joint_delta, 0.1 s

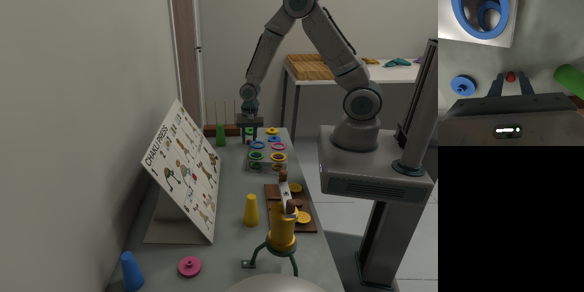R joints 12 33 2 126 -3 21 -114, 453 -73 19, 0 0 -100, 96 28 0, 34. Torso joints 525. Base. Camera 291 984 607, 24 -83 -50, -97 -25 -4

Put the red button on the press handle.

R499506499500499494501500 B500500500
